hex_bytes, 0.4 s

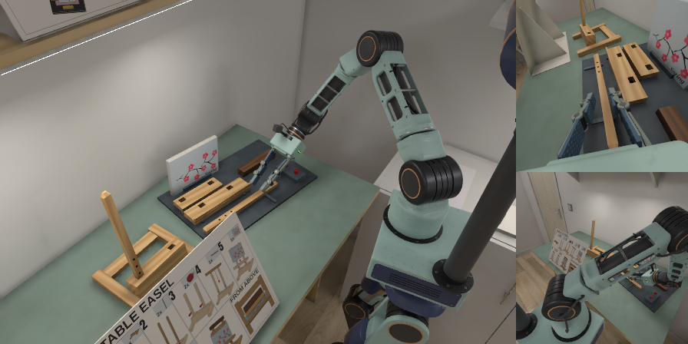R 42 926 1012, -57 59 -57, -71 -1 70, 32. Base. Camera 1003, 2 66 75, 100 -4 0

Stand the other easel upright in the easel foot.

6DE7F48DA800800800C45800800800
